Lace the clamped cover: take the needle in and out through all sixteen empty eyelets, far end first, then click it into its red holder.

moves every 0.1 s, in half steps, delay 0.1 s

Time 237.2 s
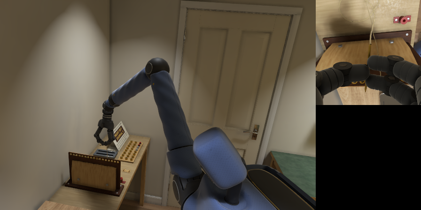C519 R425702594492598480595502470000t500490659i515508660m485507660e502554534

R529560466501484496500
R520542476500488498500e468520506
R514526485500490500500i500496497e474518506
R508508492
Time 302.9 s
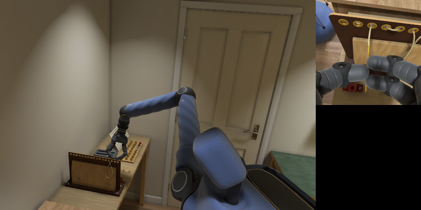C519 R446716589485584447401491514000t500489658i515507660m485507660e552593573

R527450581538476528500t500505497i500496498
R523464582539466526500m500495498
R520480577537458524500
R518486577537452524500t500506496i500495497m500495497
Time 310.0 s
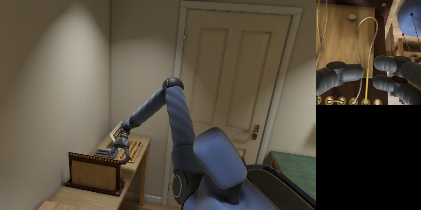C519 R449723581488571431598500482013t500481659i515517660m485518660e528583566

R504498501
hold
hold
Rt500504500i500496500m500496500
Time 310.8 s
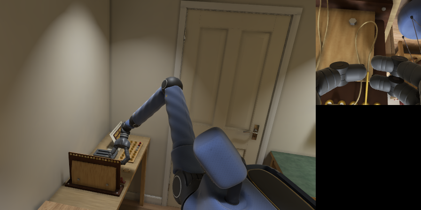C519 R450724581488572432598500482004t500486659i515512660m485512660e527582565

Rt500504500i500495500m500495500
Rt500501500i500499500m500499500
Rt500501499i500498499m500498499
Rt500503497i500497498m500497498
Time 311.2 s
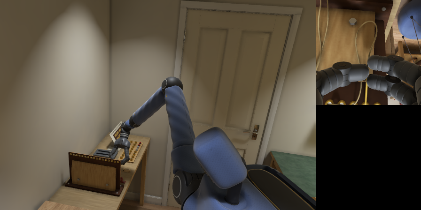C519 R450724581487572432598500482000t500489659i515508660m485509660e527582565

Rt500503498
Ri500498499
R502496499
R503488503498502500500
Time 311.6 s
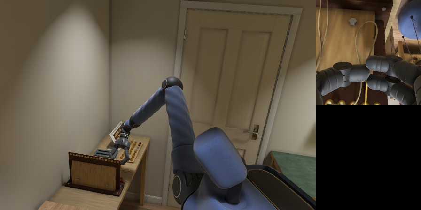C519 R450724581487572432598500482000t500490658i515506659m485509660e527582566

R504478507494502500500
R502470499491500502500m500497499
R499468485489500503500t500502499
R498466477487500503500m500496498
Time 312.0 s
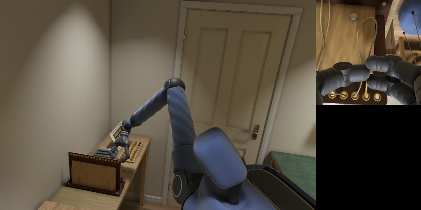C519 R449719581486568428598501482000t500491658i515506659m485509661e533584567

R499468473485500502500i500499500
R497472470485500502500
R497478470487500501500t500501500i500500501m500497499
R499486479
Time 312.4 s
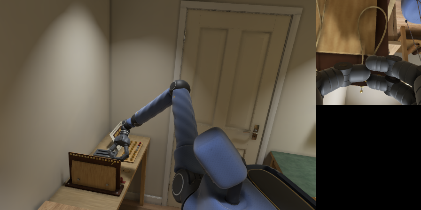C519 R449713575485560421598500482000t500491658i515506659m485508661e540587570

R499492487498500501500
hold
hold
Rm500498499
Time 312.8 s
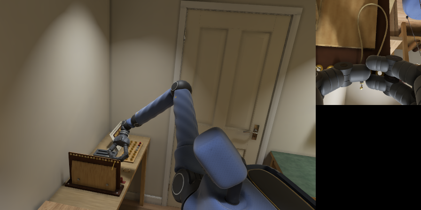C519 R448712573485559421598500482000t500491658i515506660m485507660e541587570

hold
hold
R503496497t500501499i500499499
Rt500502499
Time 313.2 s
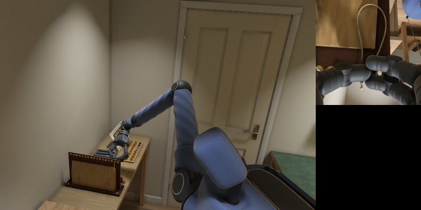C519 R448712573485559421598500482000t500491658i515506660m485506660e541588570

Rm500499499
Rt500498500i500502500m500502499
Rt500493501i500508501m500507500
R502498499t500490501i500511500m500510500
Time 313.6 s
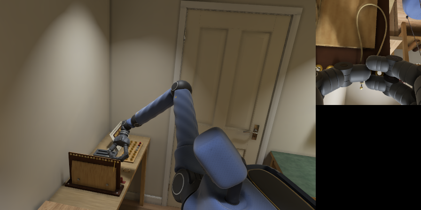C519 R448712573485559421598500482000t500489658i515508659m485508659e541587570

Ri500509501m500509501
hold
hold
Ri500501500
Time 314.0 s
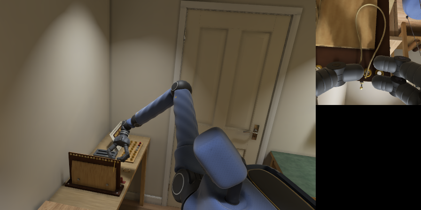C519 R448712573485559421598500482013t500481659i515517660m485517660e541588570

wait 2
R502494499502500499500
R502488500511500499500
R502480500519500497500
R500470500528500495500
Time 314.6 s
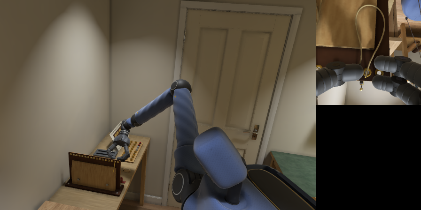C519 R448712574485562423598500482013t500481659i515517660m485517660e539584568

R500466500534500494500e452416437
R502466500537500493500e450414428
R502472499537500493500e443420422
R500480492539500493500
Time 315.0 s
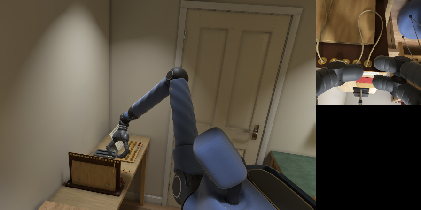C519 R449706575489578439598500482013t500481659i515517660m485517660e531565553

R499486485537498493500
R499488485537500493500
R498490485536500495500e458452430
R499490485536500495500e488464450
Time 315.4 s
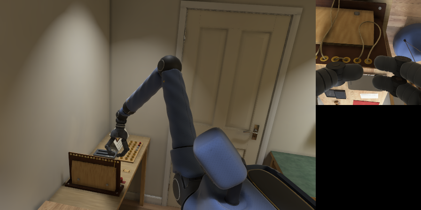C519 R448704573494594466598500482013t500481659i515517660m485517660e517545529

R500490484536500495500e525482483
R500490484537500493500e543496509
R502490484537500493500e534502513
R500494482537500493500e509502506
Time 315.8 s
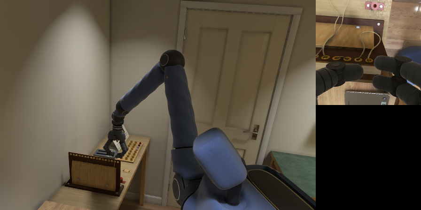C519 R448703571498600492598501482013t500481659i515517660m485517660e525542527

R497498479539500491500e487504501
R495500478539502491500e470504497
R497502479537502493500e456504493
R499504481537500493500e443504490
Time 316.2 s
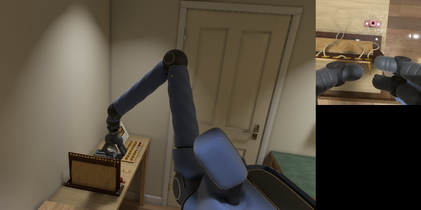C519 R447703568503598520598500482013t500481659i515517660m485517660e522541525

R500506482537500493500e433510489
R499512481537500493500e423520495
R500520484537500493500e410532504
R503534486537502493500e394546511
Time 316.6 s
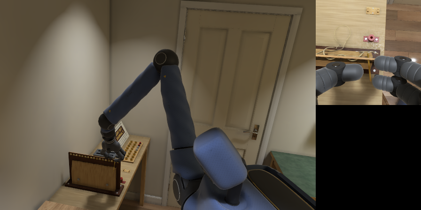C519 R447705565508589545598500482013t500481659i515517660m485517660e507544523

R504544491537500493500e381562516
R504544493532500494500e391570522
R504534493526500496500e411568525
R505518495515500498500e446544518
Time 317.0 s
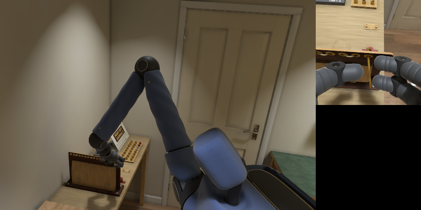C519 R447713564512575565598500482013t500481659i515517660m485517660e487556527

hold
R505498497
hold
hold
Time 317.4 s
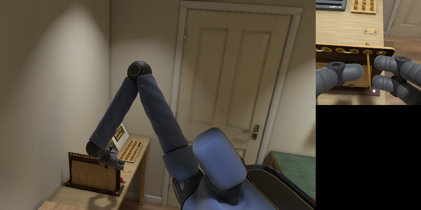C519 R447715564512572569598500482013t500481659i515517660m485517660e484558527

hold
hold
hold
R502496499
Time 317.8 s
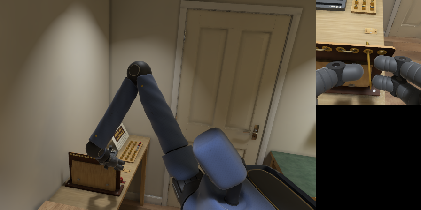C519 R447715564512572569598500482013t500481659i515517660m485517660e484558527

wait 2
R505504503t500505500i500496500m500496500e502518523
R509510506i500495500m500495500e505528536
R509508504t500505500i500495500m500495500e503522528
Rt500504500i500495500m500495500
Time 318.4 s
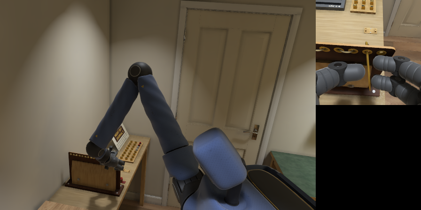C519 R448716565512572568598500482007t500485659i515514660m485514660e485560530

Rt500504500i500495500m500495500
Rt500498500i500495500m500499500
Rt500501498i500499499m500498498
Rt500505496i500498498m500496497
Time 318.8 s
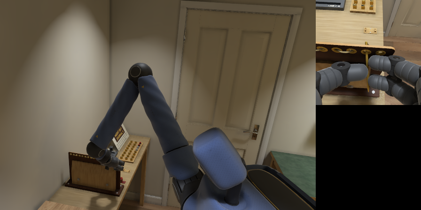C519 R448717565512572569598500482000t500487659i515508660m485510661e485561531

Rt500508495i500497497m500494496
R502496499498500501500
R499494498487500503500t500504498i500498499m500495498
R497494497478502505500t500501501i500500501m500497500
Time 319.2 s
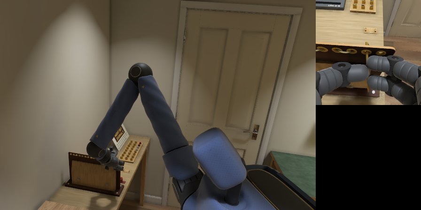C519 R448717565512573567598500482000t500490657i515507658m485509659e489560533

R499496496483500504500m500499500
R500500494496500501500
R501506496513500497500t500502499i500498499m500498499
R500508500524500496500m500497499e419534484
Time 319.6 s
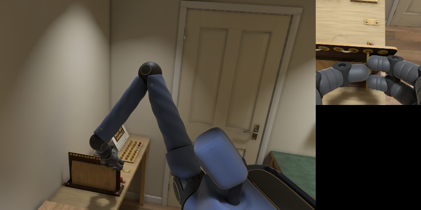C519 R447717564511579560598500482000t500490658i515507659m485508660e495560536

R500506500519500497500t500503499i500497499e439536497
hold
Rt500502500
R505500503t500501500i500497499m500499500
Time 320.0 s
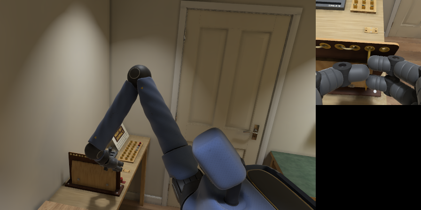C519 R447718564513571569598500482000t500490658i515508659m485507660e484564534

Ri500498499
Rt500501500i500499500
Rt500499500i500501500m500501500
Rt500498500i500502500m500502500
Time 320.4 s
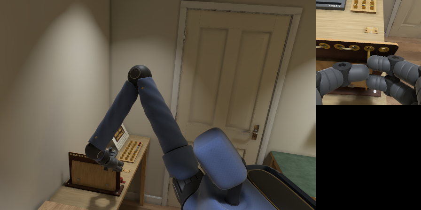C519 R447718564513571569598500482000t500490658i515508659m485507660e484564534

Rt500496500i500503500m500504500
Rt500495501i500505501m500505501
Rt500493501i500508501m500509501
R503496497502500500500t500495501m500506501
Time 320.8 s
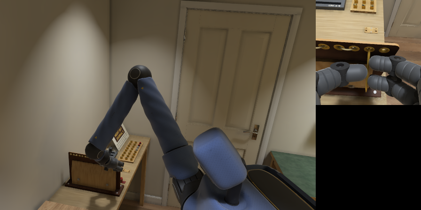C519 R447718565513571569598500482004t500485658i515512659m485512660e484564534

Rm500504500
hold
hold
hold
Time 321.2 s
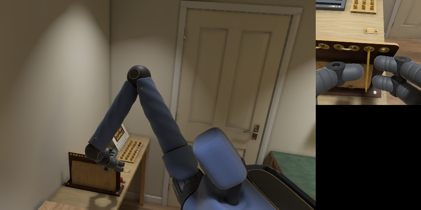C519 R447718565513571570598500482013t500481659i515517660m485517660e483564534

hold
R504492501498500500500
R503486505498500501500
R503486503498500501500
hold
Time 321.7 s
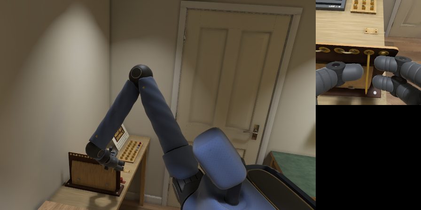C519 R447717565512572569598500482013t500481659i515517659m485517660e485563534

Ri500500501
R502498500
hold
hold
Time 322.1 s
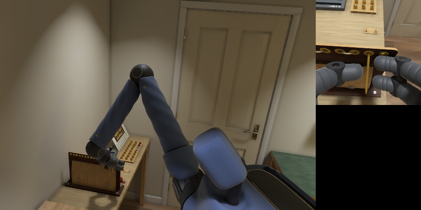C519 R447716565512572568598500482013t500481659i515517660m485517660e486563534

Rt500506500i500495501m500495500
hold
Ri500495500m500495500
Rt500504500i500495500m500495500
Rt500504500i500495500m500495500
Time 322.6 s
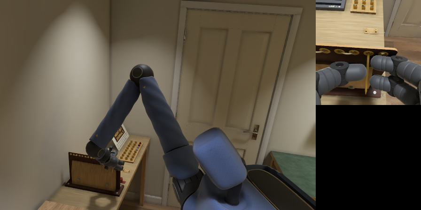C519 R447716565512572569598500482002t500487659i515511660m485512660e486563534

Rt500504500m500495500
Rt500500499i500501500m500499499
R502496499494500500500t500502498i500499499m500498498
R503498497489500501500m500499498
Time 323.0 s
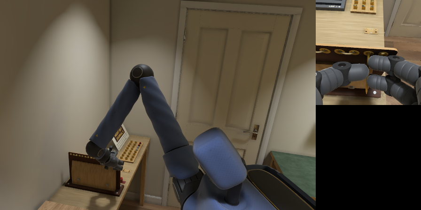C519 R447716565513572568598500482000t500488659i515509660m485509660e488562535

R502500490487500503500t500503498i500497499m500498499
R499504479487500503500
R497508464491502504500
R492504451490506506500
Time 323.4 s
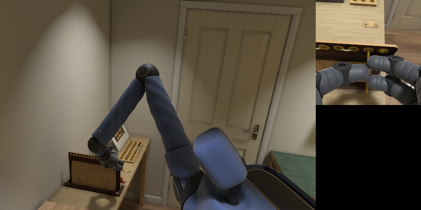C519 R447717563511578562598500482000t500490658i515508659m485508660e493562538

R490484434485512511500m500498499
R491462421480520516500
R491446411474526520500
R489444411472534520500t500502499e566486514
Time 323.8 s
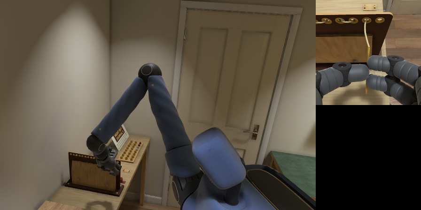C519 R444714547510586551595506470000t500490658i515508659m485508660e502559540

R487450412473546518500
R485458420475554517500
R486464422475560517500
R490466425474560514500
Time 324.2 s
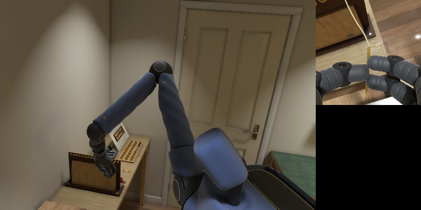C519 R441704528511595530578511438000t500490658i515508659m485508660e512559544

R490466425474560514500
R490464423474562514500e540536545
R491466421474564514500e544542548
R492466426476564515500
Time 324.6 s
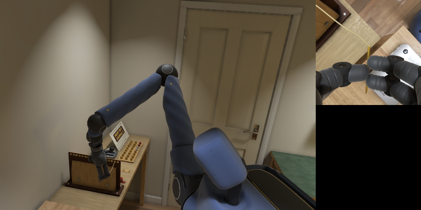C519 R439698512509599508541504409000t500490658i515508659m485508660e521565552

R494472435478562515500
R498480460484562513500
R507494498492564508500
R513506530501564504500
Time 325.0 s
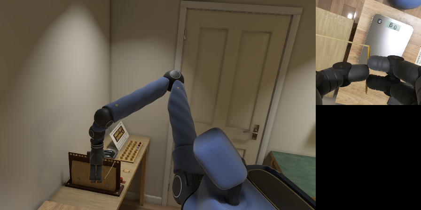C519 R437693501498600494496494400000t500490658i515508659m485508660e530575561

R516514551506566501500
R518516562508566500500e524502504
R519518564511566499500e516496500
R519518564513564499500
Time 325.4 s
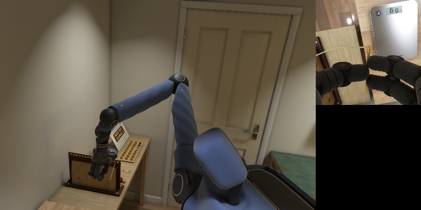C519 R440697513496600500448497415000t500490658i515508659m485508660e536576563

R519518564513564499500
R519516564513564499500
R519518564513564499500t500502500i500497498m500499500
R519520564512562501500
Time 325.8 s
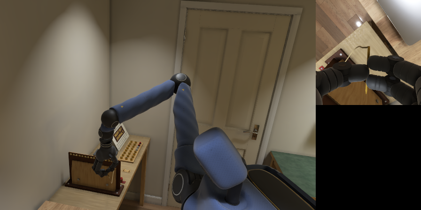C519 R444702528499600509414504449000t500490658i515508659m485508660e537576563

R518522562510556502500
R516524560510548502500
R515528555509542504500t500502499i500496498m500497499e499508504
R514530553509538504500t500503498i500495497m500496498
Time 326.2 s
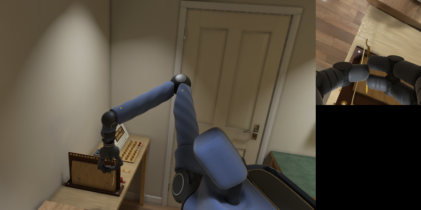C519 R447707540502599514401505484000t500490658i515508660m485508660e538578564

R514528553509536504500
R511524546507530506500t500504498m500496498
R510518533507524506500
R508510518505514503500t500505497i500494496
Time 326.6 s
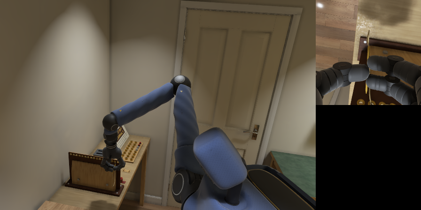C519 R449714553503598519401501513000t500490658i515508660m485508660e539580565

R504502507502506500500t500506497i500493496m500495497
Rt500505498i500494497m500496498
R502498499502500500500i500494496
hold
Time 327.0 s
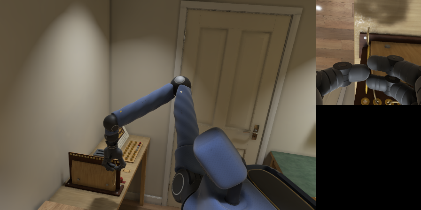C519 R450715555504598520402500518000t500490659i515508660m485508660e539580566

hold
hold
R503496497
R503494497
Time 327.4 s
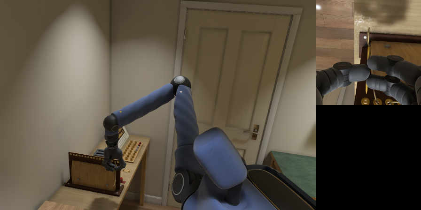C519 R450715555503598521402500518000t500490659i515508660m485508660e539580566

hold
hold
hold
R503494505t500505497i500493495m500495497
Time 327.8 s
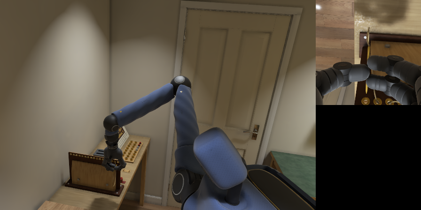C519 R450715555503598521402500518000t500490659i515508660m485508660e539580565

R505492512t500507496i500492494m500494496
R508492518504500499500
R507494520511500497500i500491494
R504498516522500495500
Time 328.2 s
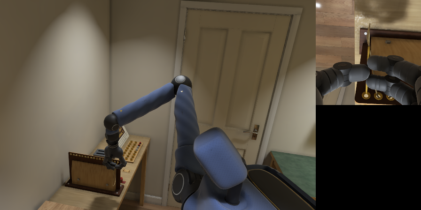C519 R451714559505597524402500518000t500490659i515508660m485508660e538579565

R503502511532500496500
R502504507536500495500t500508496m500493496
R501504504534500494500t500509495i500489493m500491496e411514494
R503504503532500494500t500510494i500489492m500491495e416526500
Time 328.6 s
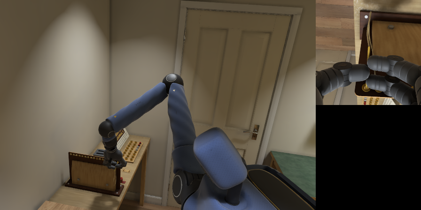C519 R451715561508588546402500518000t500490659i515508660m485508660e523578562

R503502505528500495500
R503502503524500496500e426506484
R505502503524500496500t500508495i500490493m500493495e421492470
R504502501522500495500t500507496i500491494m500494496e416486458
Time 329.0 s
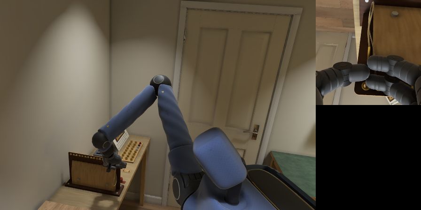C519 R451716563511578562402500518000t500490659i515508660m485507660e506579558

R504502501521500497500e415484454
R503502503521500497500t500508495i500493496m500493496e417486453
R503502503517500498500e426492457
R504500501511500499500t500509495m500492496
